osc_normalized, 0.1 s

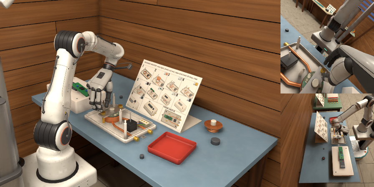R 437 176 101, 0 -1 -100, -98 -20 0, 33, tips 21 39 176, 34 94 178, 9 94 178, -14 57 94, -30 56 84. Base. Camera -384 -929 787, 64 65 -41, 72 -70 2

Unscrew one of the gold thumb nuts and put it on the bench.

[0.002, 0.002, 0.002, -0.003, 0.001, -0.121, 0.51, 0.000, 0.000, 0.000, 0.000, 0.000, 0.000, 0.000, 0.000, 0.000, 0.000, 0.000, 0.000, 0.000, 0.000, 0.000, 0.000, 0.000, 0.000]
